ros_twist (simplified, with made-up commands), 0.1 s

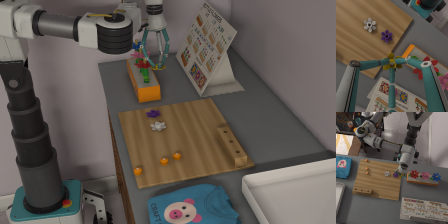R 525 -15 989, 0 0 -100, -15 99 0, 16, tips 0 -14 198, 12 7 199, -13 8 198. Base. Camera 402 -1555 1709, 8 85 -52, 99 -13 -5

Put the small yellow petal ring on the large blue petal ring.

twist: {linear: {x: -0.047, y: 0.238, z: 0.040}, angular: {x: 0.01, y: 0.00, z: -0.10}}
gripper: {position: 0.001}
thumb: {thumb_x: 0.000, thumb_y: 0.000, thumb_z: 0.000}
index: {index_x: 0.000, index_y: 0.000, index_z: 0.000}
middle: {middle_x: 0.002, middle_y: 0.012, middle_z: 0.000}
cmd_vel: {linear: {x: 0.000, y: 0.000}, angular: {z: 0.00}}
